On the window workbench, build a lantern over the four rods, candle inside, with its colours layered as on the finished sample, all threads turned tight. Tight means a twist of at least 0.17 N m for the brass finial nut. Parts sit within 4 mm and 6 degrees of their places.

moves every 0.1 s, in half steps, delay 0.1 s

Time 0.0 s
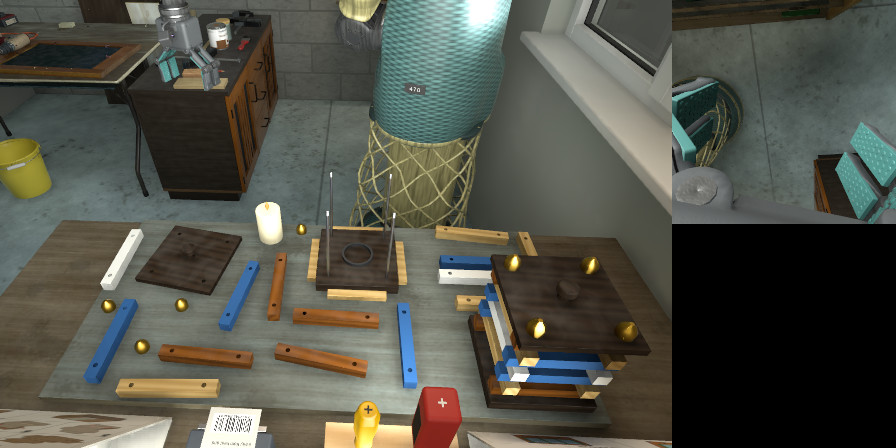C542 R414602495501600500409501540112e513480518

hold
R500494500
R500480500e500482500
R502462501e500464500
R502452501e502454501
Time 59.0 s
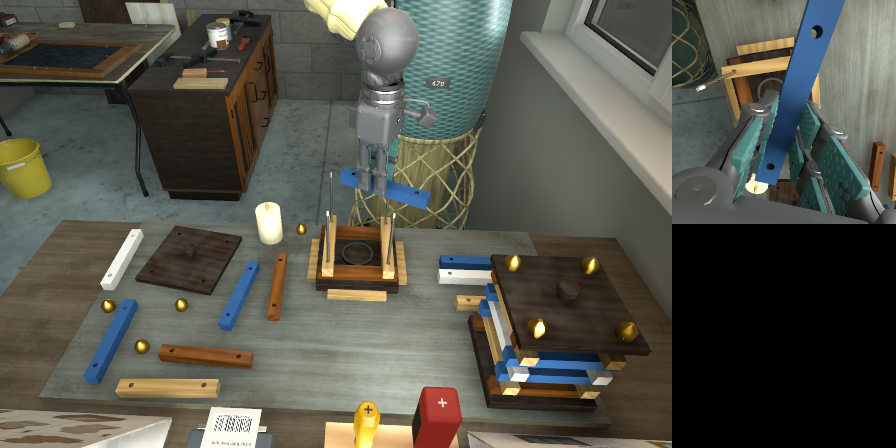C542 R518604402500600500456500410021e442498477

R472498582502464501500e443514556
R472502582502464501500
R475508577502466501500
R483518558501472498500
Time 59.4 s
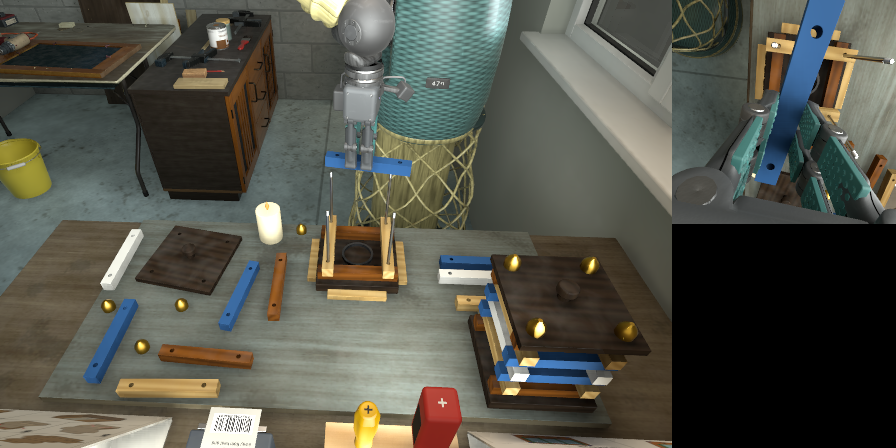C542 R512604419500600500482500402021e429500490

R489528533503478499500
R497522512502488501500
R501508503
hold
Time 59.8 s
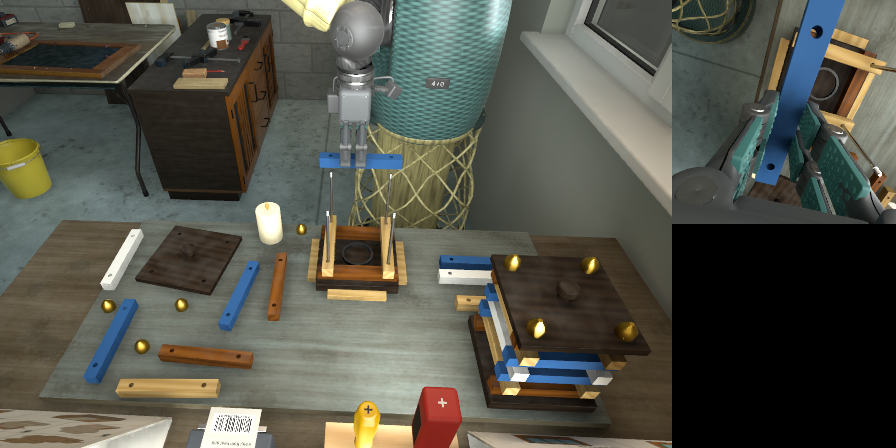C542 R510608425500600500496500400021e424504494

hold
R501500498
R501502494
R501502491
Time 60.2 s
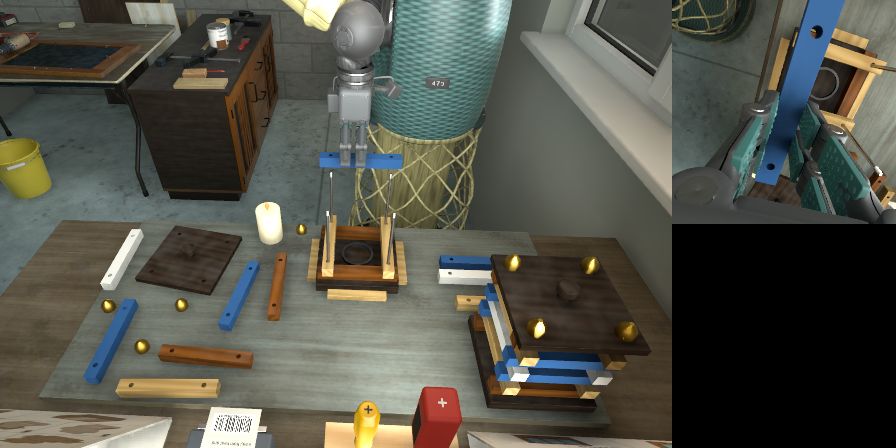C542 R510608425500600500495500400021e424504495

R502502489e498506492
R500504488
R500504488
R502502489498500499500
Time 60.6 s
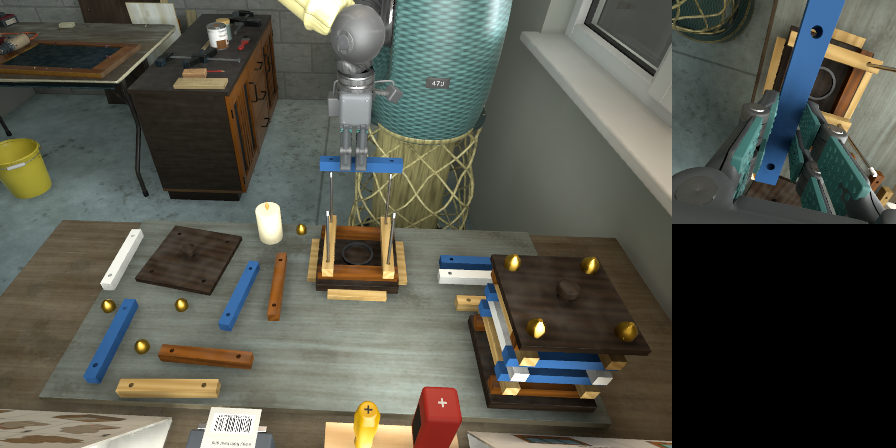C542 R510609423500600500495500400021e424505493

R501504494
R501508498
R500510500
R500510500
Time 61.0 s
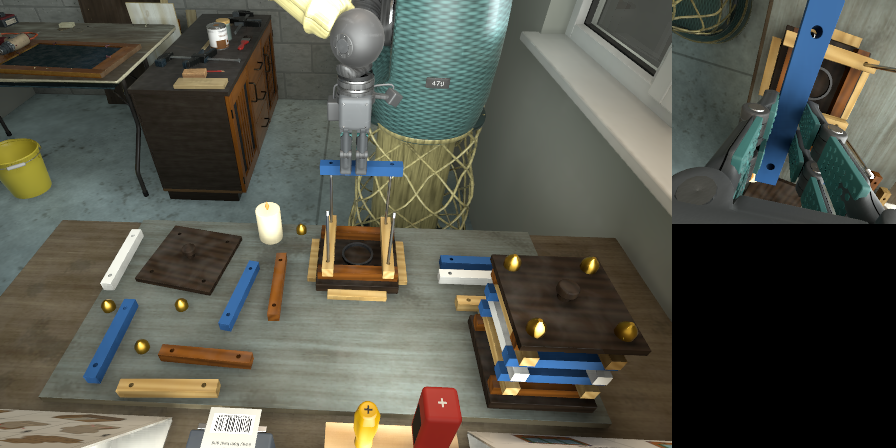C542 R510610422501600500495500400021e424505492

R500510500
R502510501
R503512499
R501510498
